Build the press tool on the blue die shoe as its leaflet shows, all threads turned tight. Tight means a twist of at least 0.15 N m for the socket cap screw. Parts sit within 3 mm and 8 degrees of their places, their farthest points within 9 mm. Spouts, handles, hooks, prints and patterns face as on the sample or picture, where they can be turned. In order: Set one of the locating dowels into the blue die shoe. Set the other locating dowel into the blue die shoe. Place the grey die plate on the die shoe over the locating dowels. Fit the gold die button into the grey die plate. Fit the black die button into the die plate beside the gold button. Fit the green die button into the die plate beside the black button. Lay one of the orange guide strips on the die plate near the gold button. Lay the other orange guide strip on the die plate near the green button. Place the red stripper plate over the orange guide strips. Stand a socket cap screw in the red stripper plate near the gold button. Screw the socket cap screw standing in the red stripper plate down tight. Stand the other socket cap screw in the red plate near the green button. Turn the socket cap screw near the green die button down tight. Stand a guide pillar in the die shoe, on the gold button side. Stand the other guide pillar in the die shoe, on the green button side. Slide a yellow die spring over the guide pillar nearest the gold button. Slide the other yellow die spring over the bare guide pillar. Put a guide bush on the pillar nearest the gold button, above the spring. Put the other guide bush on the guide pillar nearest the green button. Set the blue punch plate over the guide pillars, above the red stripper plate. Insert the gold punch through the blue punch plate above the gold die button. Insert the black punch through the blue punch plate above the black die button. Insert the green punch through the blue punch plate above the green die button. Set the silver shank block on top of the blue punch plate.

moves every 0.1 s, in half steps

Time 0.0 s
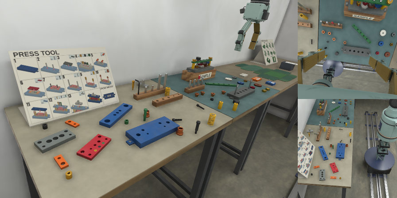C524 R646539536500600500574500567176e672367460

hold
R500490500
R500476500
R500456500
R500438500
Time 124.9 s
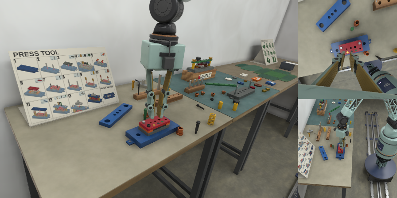C524 R519581408503600495594499534021e589409382

R573490593479488483500
R576508601477488483500
R578514598477488483500
R578518600479488483500
R576518601479486483500
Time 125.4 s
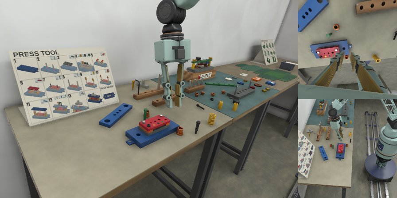C524 R539583433517596476589495545029e591415405

R578518600479486483500
R578518600479486483500
R578520598479488483500
R578520598477488483500
R580520598478488485500
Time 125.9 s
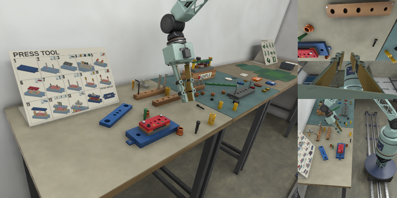C524 R559587458531586459584496555029e590428431

R578520600478486485500
R578522598478486485500
R574528595478488487500
R565534580480490489500
R551538564484492490500
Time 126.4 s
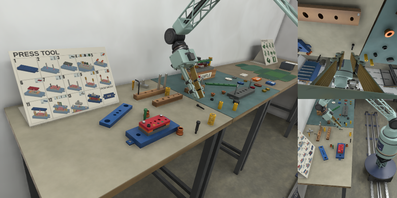C524 R577593482542573446578501562029e592448456

R529536536
R514528514499496496500
R502516500502496498500
R500508500
R500502500
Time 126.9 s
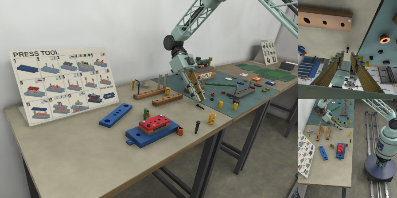C524 R579598485545570445577501564029e591456462

hold
hold
hold
R500512500
R498524498
R497528496
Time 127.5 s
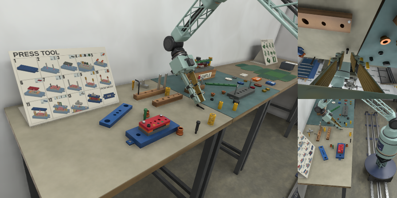C524 R579599485545571446577500564029e590457463

R500522498
R500512500
hold
hold
R500500500500500500471
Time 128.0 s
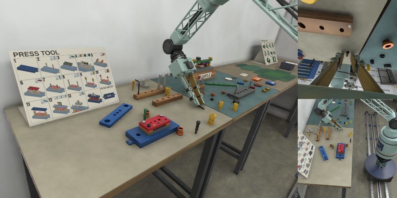C524 R579603484545571445577500564029e589459464

hold
hold
hold
hold
hold
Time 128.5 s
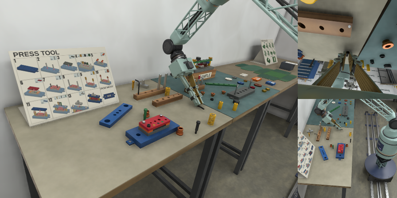C524 R579603484545571445577500564012e589459464

hold
hold
hold
hold
hold
hold
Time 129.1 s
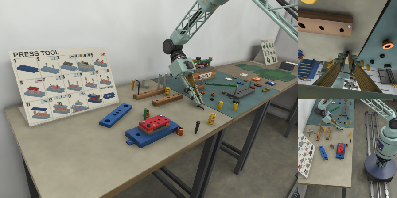C524 R579603484545571445577500564011e589459464

R500482498500498502500
R495464493497494505500
R481454478488478518500
R467458464476462530500
R459466451469450537500
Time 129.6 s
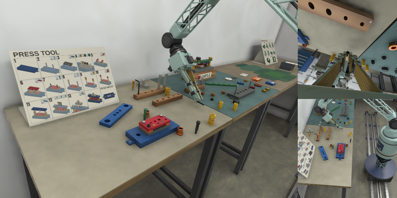C524 R576595480545572446565515574011e589453458

R457474449467448539500
R459480449467448539500
R457482451467450539500
R457482449467448541500
R457484449467448541500
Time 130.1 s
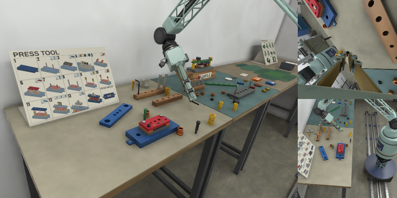C524 R563589466545573448507555583011e583447448

R457486449467448541500
R457486451467448539500
R457484449467448539500
R459486449467448541500
R457486449467448541500
